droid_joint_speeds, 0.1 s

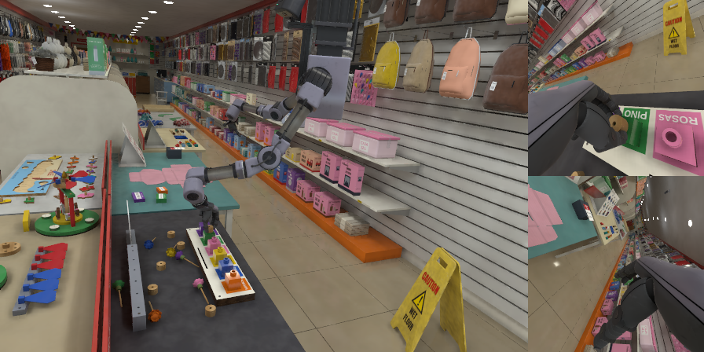R joints 39 38 49 157 69 -154, 542 -698 328, -35 -46 -82, 62 -77 16, 96, tips 15 -12 123, 26 105 124, 5 106 125, -16 106 122, -40 102 103. L joints 22 15 54 47 -95 -121, 416 328 92, 1 0 -100, 33 94 0, 25, tips 15 -26 124, 22 -66 125, 5 -67 125, -12 -43 56, -28 -40 51. Torso joints 696. Base. Camera 52 1654 745, 11 -95 -28, -99 -14 8

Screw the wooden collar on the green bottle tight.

[-0.01, 0.00, 0.01, 0.00, 0.00, 0.00, 0.00, 0.000, 0.000, 0.000, 0.000, 0.000, 0.000, 0.000, 0.000, 0.000, 0.000, 0.000, 0.000, 0.000, 0.000, 0.000, 0.71, -0.37, -1.30, -1.31, -0.17, -1.99, 0.89, 0.000, 0.000, 0.000, 0.000, 0.000, 0.000, 0.000, 0.000, 0.000, 0.000, 0.000, 0.000, 0.000, 0.000, 0.000, 0.000, 0.000, 0.000, 0.00]
